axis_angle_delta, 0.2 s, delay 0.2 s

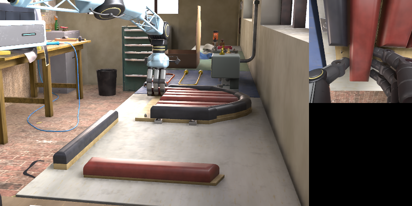R 295 883 41, -1 -5 -100, 24 -97 5, 46, tips 0 -36 175, 30 34 177, 0 34 177, -30 33 177. Camera 1007 -845 394, -38 90 -22, 92 39 0

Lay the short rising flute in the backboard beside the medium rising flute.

position: -0.5 0.0 2.1; rotation: 0.27 -0.96 0.05 8.9; gripper: 7.1; thumb: 0.0 -1.4 0.0; index: 0.0 1.4 0.1; middle: 0.0 1.2 0.1; ring: 0.0 1.3 0.0
